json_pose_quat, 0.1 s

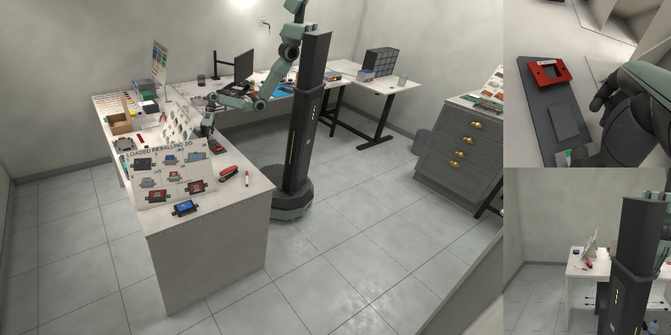R 302 550 55, 1 0 -100, -42 91 0, 34, tips 21 19 134, 21 93 136, 8 52 89, -13 48 80. Base. Camera -984 1708 1019, 50 -64 -58, -77 -64 4
{"arm": {"position": [0.302, 0.550, 0.055], "rotation": [0.004, -0.217, 0.976, -0.001], "gripper": 0.034, "thumb": [0.021, 0.019, 0.134], "index": [0.021, 0.093, 0.136], "middle": [0.008, 0.052, 0.089], "ring": [-0.013, 0.048, 0.080]}, "base": [0.000, 0.000, 0.000]}

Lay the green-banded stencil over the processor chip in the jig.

{"arm": {"position": [0.319, 0.545, 0.057], "rotation": [0.001, -0.367, 0.930, -0.003], "gripper": 0.035, "thumb": [0.021, 0.019, 0.135]}}
